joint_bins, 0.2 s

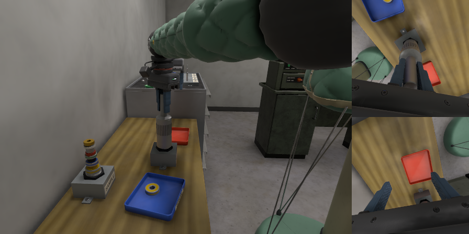R joints 106 15 -115 98 -77 67 158, 730 105 229, 0 0 -100, -99 -17 0, 84. L joints 79 65 -87 118 83 -87 116, 665 342 203, -1 0 -100, 89 -46 -1, 23. Torso joints 752. Camera 402 959 414, 31 -89 -34, -94 -34 1

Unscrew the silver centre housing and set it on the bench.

128 128 128 128 128 128 128 195 127 128 129 129 126 128 213 0 128
